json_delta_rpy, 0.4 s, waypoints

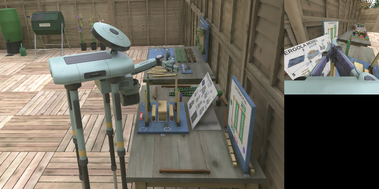R 627 102 314, 10 -99 -3, -100 -10 0, 0. Base. Camera -282 -1649 962, 31 87 -39, 93 -36 -4

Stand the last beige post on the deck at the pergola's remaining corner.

{"arm": {"position": {"x": 0.5, "y": 0.2, "z": -20.9}, "rotation": {"roll": 0.1, "pitch": 0.0, "yaw": 0.0}}, "base": {"forward": 0.1, "left": 0.2, "turn_left": 0.0}}
